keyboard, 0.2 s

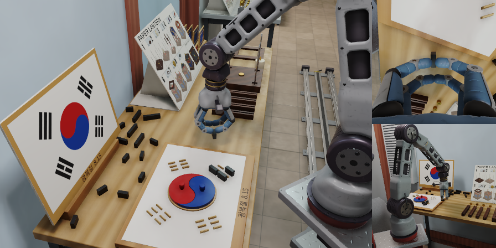R 84 609 860, 0 100 0, -99 0 -11, 4, tips 18 -10 130, 18 10 131, -18 6 130, -18 -6 130. Base. Camera 666, 0 57 82, 100 0 0

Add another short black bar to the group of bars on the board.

> d1 r2 s40 q14 x4
